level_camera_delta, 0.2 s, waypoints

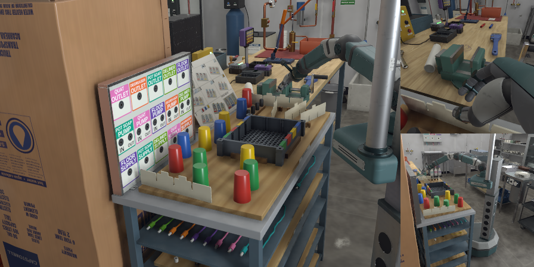R 370 572 1992, -58 75 30, 47 0 89, 20, tips 15 29 124, 24 64 126, 6 64 125. Base. Camera 689, -2 37 93, 100 5 0

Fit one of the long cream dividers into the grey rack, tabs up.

R501506502500501501501t500500500i500501500m500500500 B500500500
